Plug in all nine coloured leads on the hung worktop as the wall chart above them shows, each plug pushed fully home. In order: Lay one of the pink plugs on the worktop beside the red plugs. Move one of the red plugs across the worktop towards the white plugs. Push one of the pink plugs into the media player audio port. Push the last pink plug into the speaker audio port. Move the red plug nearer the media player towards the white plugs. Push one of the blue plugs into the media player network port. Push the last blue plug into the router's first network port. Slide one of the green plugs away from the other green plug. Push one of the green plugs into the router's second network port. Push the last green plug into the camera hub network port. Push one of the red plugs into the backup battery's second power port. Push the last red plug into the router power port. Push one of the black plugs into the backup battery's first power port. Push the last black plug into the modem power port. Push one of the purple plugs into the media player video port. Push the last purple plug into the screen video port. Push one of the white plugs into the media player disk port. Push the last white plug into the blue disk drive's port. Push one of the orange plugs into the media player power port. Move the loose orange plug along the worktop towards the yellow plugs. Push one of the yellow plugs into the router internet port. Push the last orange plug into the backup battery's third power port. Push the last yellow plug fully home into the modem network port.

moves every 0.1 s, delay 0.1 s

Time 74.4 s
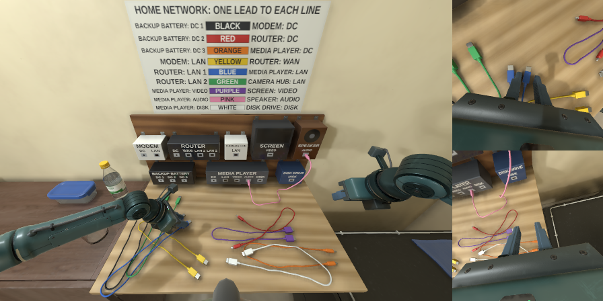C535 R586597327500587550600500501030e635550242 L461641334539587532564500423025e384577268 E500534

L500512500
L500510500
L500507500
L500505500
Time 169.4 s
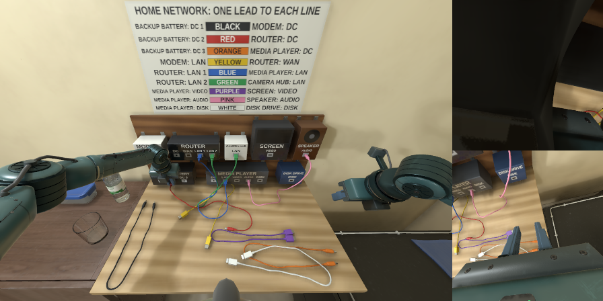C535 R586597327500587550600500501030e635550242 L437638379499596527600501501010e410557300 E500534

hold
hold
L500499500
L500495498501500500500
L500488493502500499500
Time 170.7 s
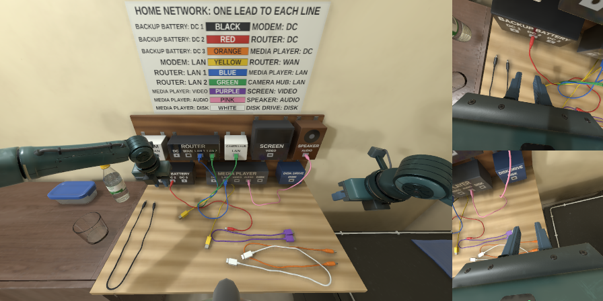C535 R586597327500587550600500501030e635550243 L439615355497595530600501506025e390543287 E500534

L532507484502481501500
L532508489502481501500
L532508491502481502500e529502522
L532508492502481502500e533502523
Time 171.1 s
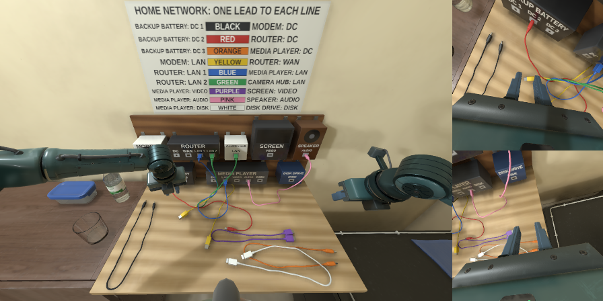C535 R586597327500587550600500501030e635550242 L453617348488594531595501533025e396543292 E500534

L532508492503481502500
L532508491503481502500
L532507491502482502500
L532508491502481502500
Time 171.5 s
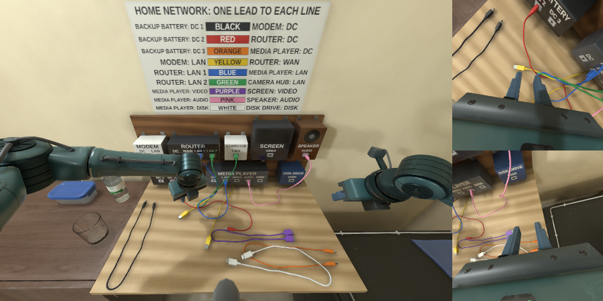C535 R586598327500587550600500501030e635550242 L466621344477593530582502557025e410546301 E500534

L532508491502481502500
L532508491502481503500
L532508491502482503500e544510508
L532508491502482503500e543508505
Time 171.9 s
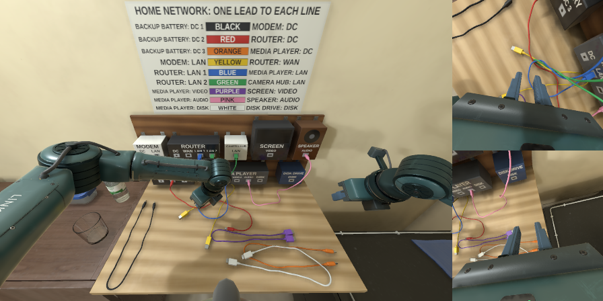C535 R586598327500587550600500501030e635550242 L480624341466591524563503578025e427551307 E500534

L532507490502482503500
L532508490501481503500
L532511489501481503500
L532516488501482503500
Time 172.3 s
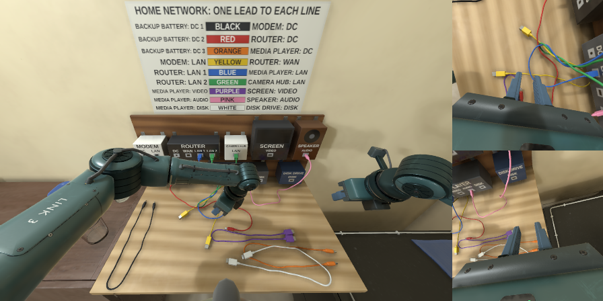C535 R586597327500587550600500501030e635550242 L493627337456589515539504592025e446556308 E500534

L529521487501484503500
L523523489501487502500
L514519492501492501500
L508513495501496500500
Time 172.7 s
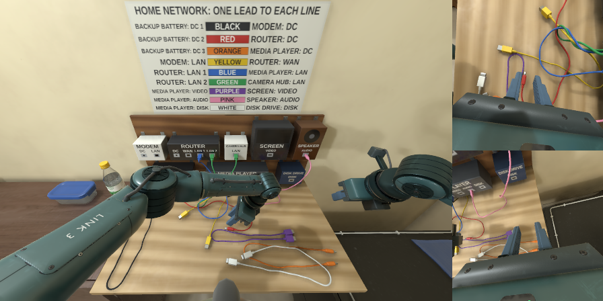C535 R586597327500587550600500501030e635550242 L505636332451587505517504598025e464564304 E500534

L503507498
L501502499500500500500
L500500500
hold
hold
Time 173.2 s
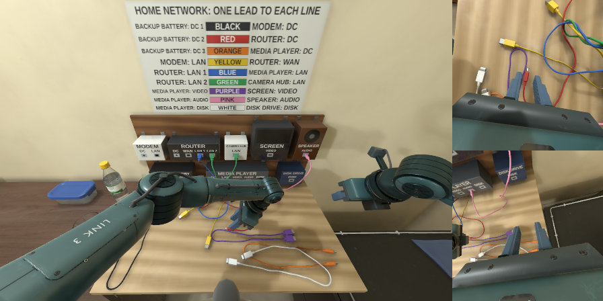C535 R586597327500587550600500501030e635550242 L506639331450587505515503599025e467566302 E500534

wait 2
L499504500500500500496
L499510499
L499514499500499500500
L500516499
L500513501
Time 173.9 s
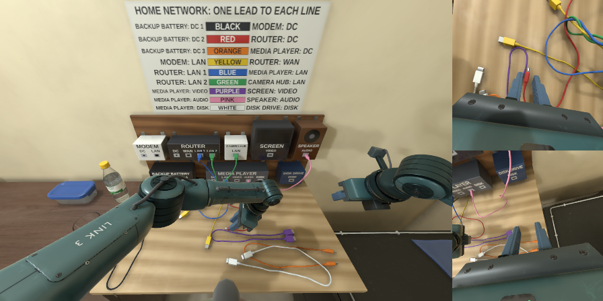C535 R586597327500587550600500501030e635550242 L506642331450587504515503599021e468568301 E500534

L501509504
L501505507
L501503508
L501502507
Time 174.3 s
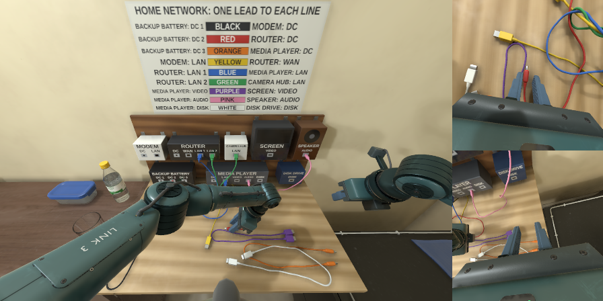C535 R586597327500587550600500501030e635550242 L506646332450587504515504599021e470571299 E500534

L501503505
L501505502
L501505500
L500503500
